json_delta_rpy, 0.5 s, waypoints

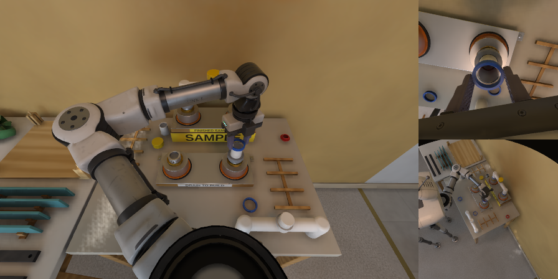R 635 -42 973, 0 1 -100, 50 -87 0, 49. Base. Camera 248 9 1420, 66 8 -75, 11 -99 0

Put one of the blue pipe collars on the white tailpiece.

{"arm": {"position": {"x": -0.1, "y": 0.0, "z": -5.1}, "grip": 0.41}, "base": {"forward": 0.1, "left": 0.0, "turn_left": 0.0}}
